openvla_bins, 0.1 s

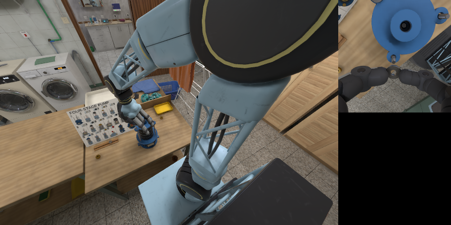R -203 66 662, 1 68 73, 94 24 -24, 14, tips 0 -21 158, 30 100 174, 0 16 160, -30 100 174. Base. Camera 1632, 0 -68 -73

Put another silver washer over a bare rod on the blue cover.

128 131 132 128 128 128 0 128 128 128 128 128 128 128 128 128 128 128 128 128 128 128
